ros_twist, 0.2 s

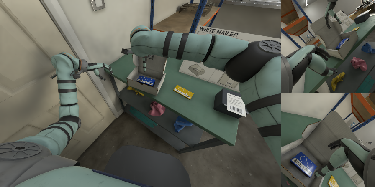R 571 82 182, 10 -1 -100, 98 -17 10, 81, tips 12 -9 103, 18 87 105, 3 89 105. L 500 310 116, 7 -37 -92, -74 60 -30, 39, tips 13 -14 104, 18 -66 106, 4 -65 105. Base. Camera 141 19 500, 57 15 -81, 21 -98 -3

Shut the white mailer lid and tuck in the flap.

right_twist: {linear: {x: 0.005, y: -0.031, z: 0.217}, angular: {x: -0.03, y: -0.26, z: 0.20}}
right_gripper: {position: 0.081}
right_thumb: {thumb_x: 0.000, thumb_y: 0.000, thumb_z: 0.000}
right_index: {index_x: 0.000, index_y: 0.000, index_z: 0.000}
right_middle: {middle_x: 0.000, middle_y: 0.000, middle_z: 0.000}
left_twist: {linear: {x: 0.053, y: -0.080, z: -0.005}, angular: {x: 0.00, y: -0.27, z: -0.52}}
left_gripper: {position: 0.040}
left_thumb: {thumb_x: 0.000, thumb_y: 0.000, thumb_z: 0.000}
left_index: {index_x: 0.000, index_y: 0.000, index_z: 0.000}
left_middle: {middle_x: 0.000, middle_y: 0.000, middle_z: 0.000}
cmd_vel: {linear: {x: 0.000, y: 0.000}, angular: {z: 0.00}}
